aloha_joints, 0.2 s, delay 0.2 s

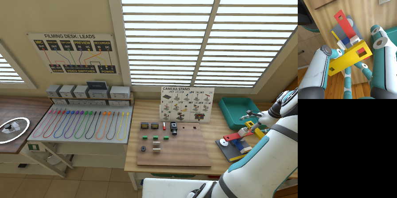R joints 47 35 91 0 54 24, 455 -429 1047, 0 1 -100, 31 -95 -1, 38, tips 0 -27 145, 89 -29 145, 15 23 145, -15 23 145, -95 -31 143. Torso joints 772. Base. Camera 23 186 1720, 70 3 -71, 4 -100 0
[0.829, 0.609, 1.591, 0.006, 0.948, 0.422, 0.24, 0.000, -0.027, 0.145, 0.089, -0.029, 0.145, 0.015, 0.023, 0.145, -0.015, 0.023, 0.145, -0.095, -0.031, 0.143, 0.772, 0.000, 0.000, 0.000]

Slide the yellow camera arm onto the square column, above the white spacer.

[0.831, 0.635, 1.586, 0.000, 0.921, 0.441, 0.14, 0.000, 0.001, 0.128, 0.089, -0.029, 0.145, 0.007, -0.003, 0.131, -0.007, -0.001, 0.133, -0.099, -0.032, 0.140, 0.772, 0.000, 0.000, 0.000]
